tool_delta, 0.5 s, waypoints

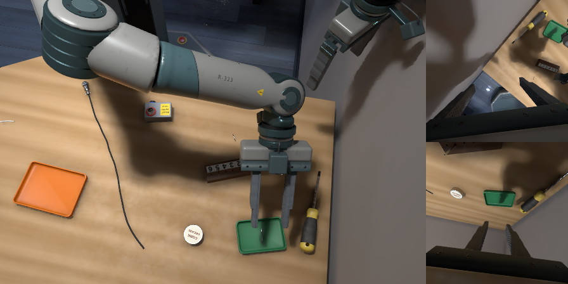R 119 700 121, -1 67 -74, 100 0 -1, 50. L 265 607 432, 0 100 0, -77 0 -63, 128. Camera 1625, 1 92 39, 100 -1 0

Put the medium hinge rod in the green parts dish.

done
